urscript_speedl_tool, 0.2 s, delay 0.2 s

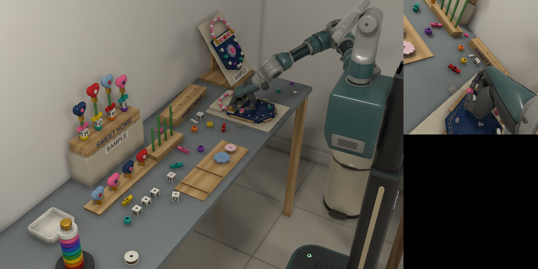R 165 1099 1748, 0 100 -1, -99 0 14, 4, tips 18 33 106, 18 60 108, 7 44 67, -10 41 59, -21 40 53. Base. Camera 1155, 0 57 82, 100 0 0

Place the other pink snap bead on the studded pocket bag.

speedl(in_tool([-0.108, 0.059, 0.019, -0.02, 0.03, 0.35]), a=5)
rq_move(255)
set_thumb([0.000, 0.000, 0.000])
set_index([0.000, 0.000, 0.000])
set_middle([0.000, 0.000, 0.000])
set_ring([-0.005, 0.004, 0.001])
set_little([0.000, 0.000, 0.000])
set_base([0.000, 0.000, 0.00])
